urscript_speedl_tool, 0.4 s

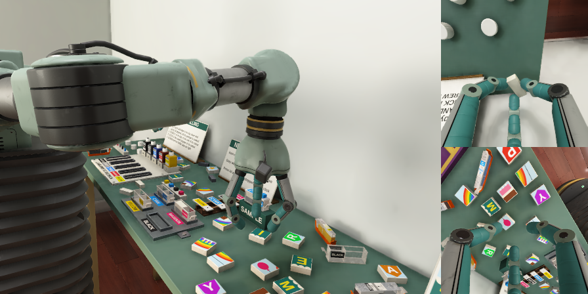R 77 261 506, 0 100 0, -81 0 59, 45, tips 0 -30 147, 26 15 147, -26 15 147. L -291 320 1481, 5 99 11, -87 -1 49, 23, tips 0 19 146, 17 -10 146, -17 -10 146. Base. Camera 390, 1 26 97, 100 -5 0

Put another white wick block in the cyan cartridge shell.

speedl(in_tool([0.000, 0.000, 0.000, 0.00, 0.00, 0.00]), a=5) # right
rq_move(175) # right
set_thumb([0.000, 0.000, 0.000]) # right
set_index([0.000, 0.000, 0.000]) # right
set_middle([0.000, 0.000, 0.000]) # right
speedl(in_tool([0.105, -0.105, -0.099, 0.07, -0.01, 0.49]), a=5) # left
rq_move(241) # left
set_thumb([0.000, 0.000, 0.000]) # left
set_index([0.000, 0.000, 0.000]) # left
set_middle([0.000, 0.000, 0.000]) # left
set_base([0.000, 0.000, 0.000])
